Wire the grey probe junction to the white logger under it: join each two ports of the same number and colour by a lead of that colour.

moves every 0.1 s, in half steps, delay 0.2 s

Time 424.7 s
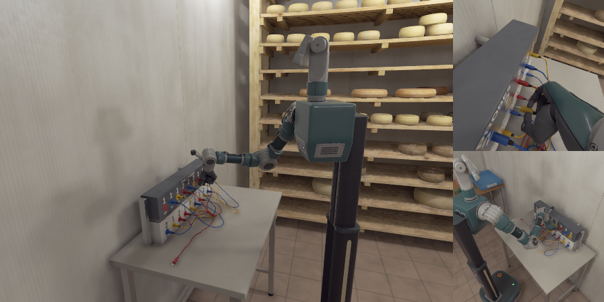C515 R459642592458591493536524590002t517534606i519557608m506544565r490543557l478541552e549604594

R494498501
R495498503
R496498502
R496498500
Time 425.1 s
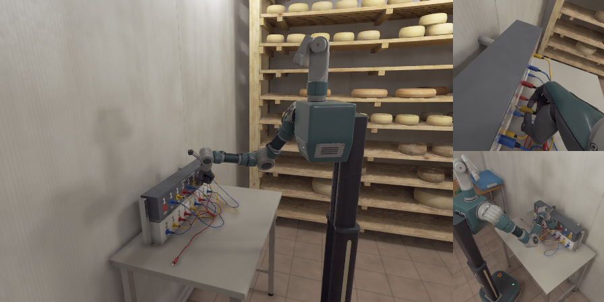C515 R456642593459591492536524590002t517534606i519557608m506544565r490543557l478541552e547603593

hold
hold
hold
Rt501507496i501493496m500500501r500499501
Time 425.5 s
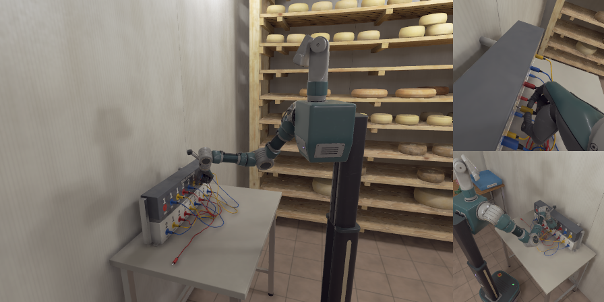C515 R455642594459591492536524590002t517534606i519557608m506544565r490543557l478541552e546603592

Rt501512493i502488493
R499498498t502515492i503486491m500500499r500500499e496494505
R497498499m500500498l500500499
R495496498t502517490i502483489r500501498
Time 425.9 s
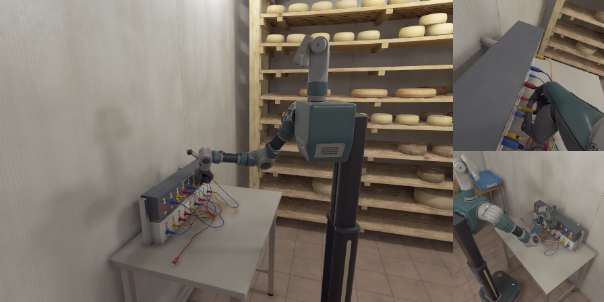C515 R455642594459591492536524590001t517535606i520557608m506544566r490542558l478541553e546603592

R496498500t503520488i504481487m500500498l500501499
R491498500t504523486i505478484
R489498501t504525483i506476481
R489498501t505527480i507474478
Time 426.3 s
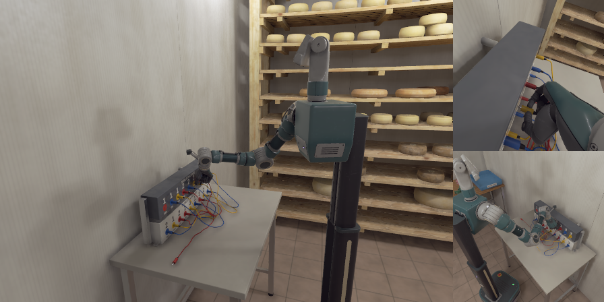C515 R454642594459591492536524590001t517535606i519557608m506544563r490543556l478542551e545602593

R487498502t505529477i507472474m500501500
R484498504
R485498505
R490498503
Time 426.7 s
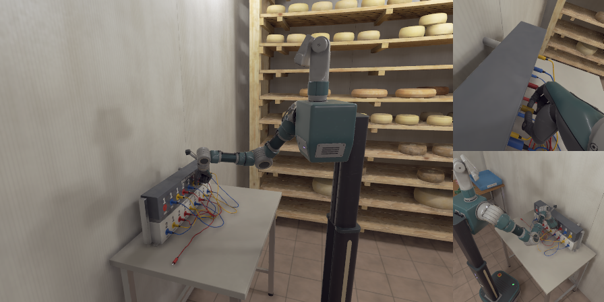C515 R452642594459591492536524590000t516536606i518557609m506545563r490543556l478542551e544602592

hold
hold
R487498502
R483498502
R481498503t507527479i508470473
